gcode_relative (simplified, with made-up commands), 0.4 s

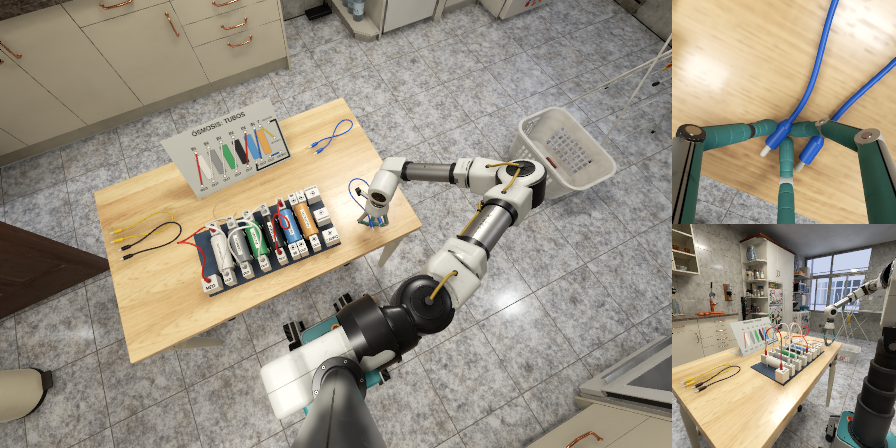R 373 -348 11, 0 1 -100, -6 -100 -1, 11, tips 0 -15 199, 9 8 198, -7 7 197. Base. Camera 43 -34 1122, 32 -15 -93, -44 -90 0

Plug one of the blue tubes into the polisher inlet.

G91 G1 X-2.2 Y0.7 Z2.1 A0.0 B0.0 C0.0 S11.1
M100 (thumb) 0.0 -12.2 4.5
M100 (index) 9.2 12.6 3.9
M100 (middle) -4.2 9.2 2.6
